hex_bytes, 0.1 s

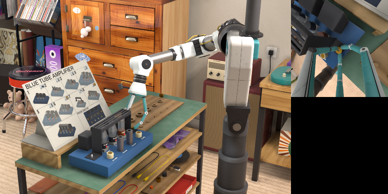R -61 916 1959, -18 91 -37, 39 41 82, 16, tips 0 -12 197, 13 4 198, -14 10 199. Base. Camera 992, 0 37 93, 100 -1 0

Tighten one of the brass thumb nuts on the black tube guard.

80280C7FC80E8CDA56FE8800800800800800800800800800800800800
